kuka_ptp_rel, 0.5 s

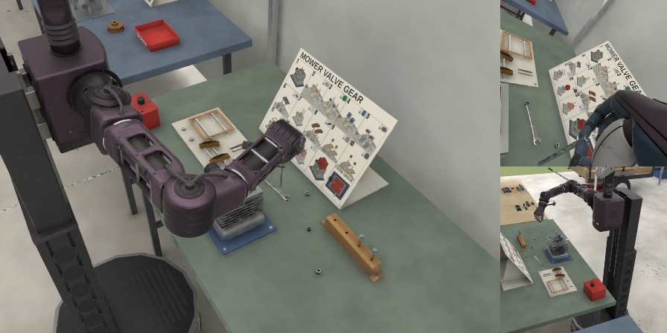R joints 78 88 -83 113 106 -47 -28, 427 -302 250, 6 5 -100, 70 71 8, 0, tips 14 30 90, 16 45 91, 6 38 54, -8 35 49, -18 34 44. Torso joints 735. Base. Camera -89 -1000 1080, 37 61 -70, 86 -51 1

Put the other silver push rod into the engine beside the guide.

PTP_REL {A1 0.28, A2 2.03, A3 2.61, A4 13.91, A5 0.35, A6 -2.45, A7 1.01}
GRIP(0.2)
